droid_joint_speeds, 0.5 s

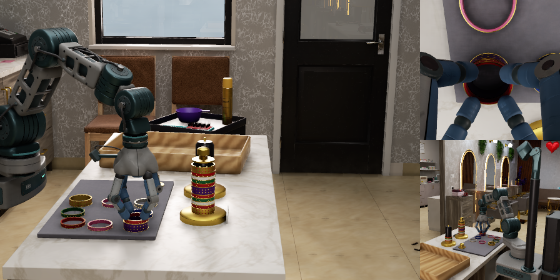R joints 37 -10 28 92 0 60 -78, 568 -293 945, 0 0 -100, 63 78 0, 39, tips 0 -31 156, 28 0 156, 0 27 156, -30 0 156. Torso joints 593. Base. Camera 983 -1840 1494, -15 96 -23, 99 15 0

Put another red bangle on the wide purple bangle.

[0.00, 0.00, 0.00, 0.00, 0.00, 0.00, 0.00, 0.58, 0.000, -0.034, 0.007, 0.047, 0.000, 0.009, 0.000, 0.046, 0.010, -0.040, 0.000, 0.009, 0.000, 0.000, 0.000, 0.000]
